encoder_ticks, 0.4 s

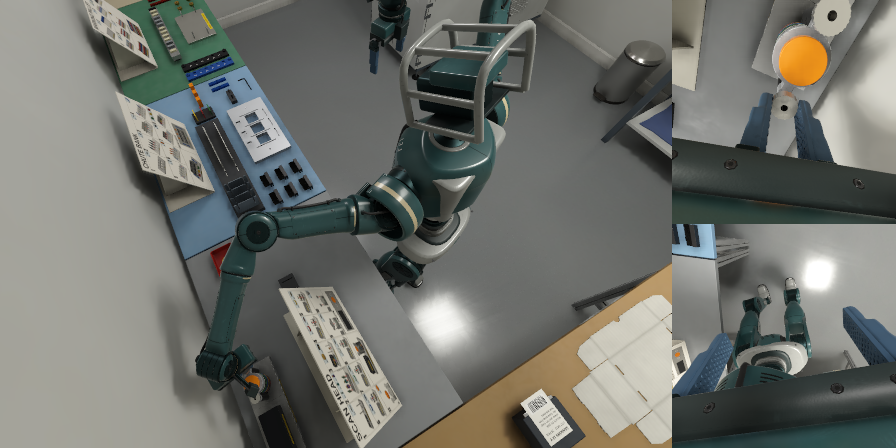R joints 153 35 -111 102 -38 99 -118, 324 -139 1352, 0 0 -100, 0 -100 0, 110. L joints 119 50 100 73 61 66 -125, 109 738 1029, 0 0 -100, 17 99 0, 24. Torso joints 489. Base. Camera -145 578 2004, 32 -31 -90, -75 -66 -5
3792,2449,790,3214,1621,3175,705,110,3403,2618,3183,2883,2740,2802,623,24,489,0,0,2048

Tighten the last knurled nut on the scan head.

3792,2449,790,3214,1621,3175,706,110,3471,2628,3189,2884,2671,2765,230,19,489,0,0,2048
